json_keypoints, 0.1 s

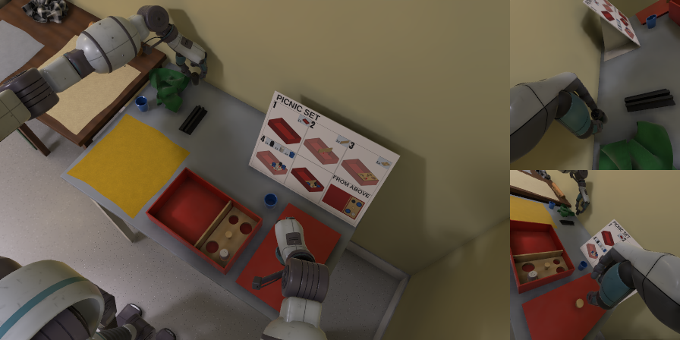R 467 -418 225, 7 4 -100, 83 56 8, 32, tips 21 32 153, 30 84 154, 5 84 155. L 875 194 105, 1 0 -100, -39 92 0, 12, tips 21 -35 153, 23 -81 154, 9 -54 82. Base. Camera 162 -506 1287, 38 23 -90, 54 -84 1
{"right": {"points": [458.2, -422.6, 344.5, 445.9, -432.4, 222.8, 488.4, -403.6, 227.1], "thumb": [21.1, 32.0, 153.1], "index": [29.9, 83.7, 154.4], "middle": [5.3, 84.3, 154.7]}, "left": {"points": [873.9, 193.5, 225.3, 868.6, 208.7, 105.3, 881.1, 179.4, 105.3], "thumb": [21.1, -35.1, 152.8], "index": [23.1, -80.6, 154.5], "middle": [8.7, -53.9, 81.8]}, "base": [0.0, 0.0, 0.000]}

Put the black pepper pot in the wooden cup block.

{"right": {"points": [458.0, -422.8, 344.5, 445.5, -432.7, 222.7, 488.2, -403.8, 227.0], "thumb": [20.9, 31.6, 153.1], "index": [30.0, 83.6, 154.4], "middle": [5.8, 83.5, 154.5]}, "left": {"points": [844.6, 159.7, 248.5, 840.4, 168.7, 128.5, 849.0, 150.6, 128.5], "thumb": [21.7, -43.2, 151.0], "index": [24.3, -71.9, 152.5], "middle": [8.7, -55.0, 79.4]}, "base": [0.0, 0.1, 0.000]}
